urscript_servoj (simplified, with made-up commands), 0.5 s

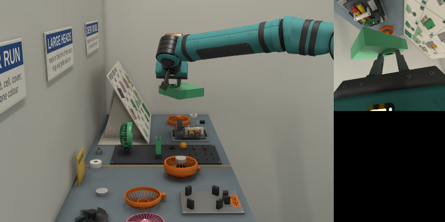R joints 0 7 93 -52 62 82, 814 -159 229, 36 -70 -62, 89 45 1, 32. Base. Camera 77 1109 509, 50 -83 -26, -86 -52 1
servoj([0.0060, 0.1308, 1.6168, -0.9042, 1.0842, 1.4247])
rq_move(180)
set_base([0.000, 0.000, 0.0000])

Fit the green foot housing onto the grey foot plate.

servoj([0.0639, 0.3361, 1.5019, -0.9197, 1.4393, 1.8201])
rq_move(255)
